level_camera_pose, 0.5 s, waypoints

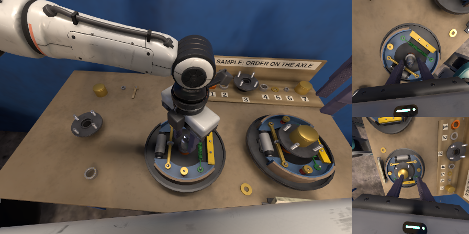R 358 271 243, 0 100 0, 34 0 94, 47. L 26 397 201, 0 100 0, 65 0 -76, 47. Base. Head -4 54. Camera 508, 0 81 58, 100 0 0
R590568311500600500534500594047 L506599300500600500565500424047 B500500500 E500500

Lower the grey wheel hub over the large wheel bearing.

L485591307500600500558500419095 B500500501
